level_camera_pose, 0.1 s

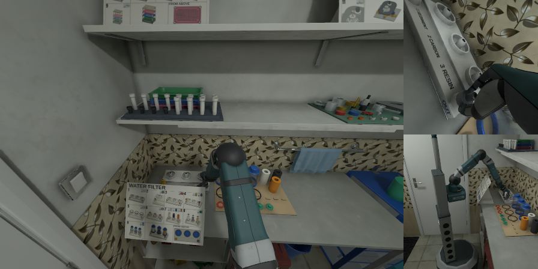R 28 780 645, 14 99 5, -36 0 93, 15, tips 15 25 124, 15 67 125, 7 43 67. Base. Camera 847, 0 50 86, 100 0 0
R507695411514599505464500593015t500500500i500500500m500500500 B500500500

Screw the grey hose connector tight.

R507695411507600502474500597000t502520495i503480494m500500498
